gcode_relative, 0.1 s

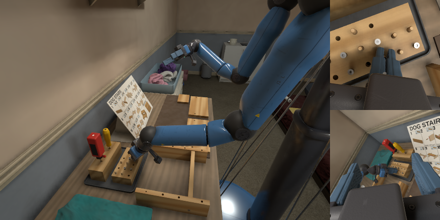R 552 -182 437, 49 85 -21, 65 -51 -56, 86. L 581 222 72, 47 -18 -87, -37 -93 0, 6. Base. Camera 254 707 681, 29 -80 -52, -94 -34 0

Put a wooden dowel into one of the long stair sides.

T2 G91 G1 X-0.5 Y-0.5 Z10.3 A0.0 B0.0 C-0.3 S0.0
